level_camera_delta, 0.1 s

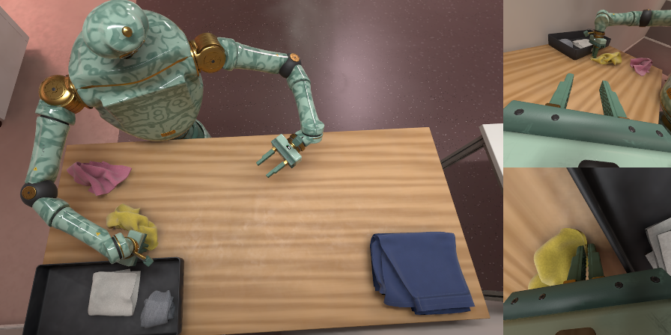R -406 1093 103, 4 99 10, -28 11 -95, 6. L 42 910 351, -79 22 -58, -59 0 81, 45. Base. Camera 1108, 0 93 36, 100 0 0

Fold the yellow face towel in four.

R499503500500500500501 L500500499
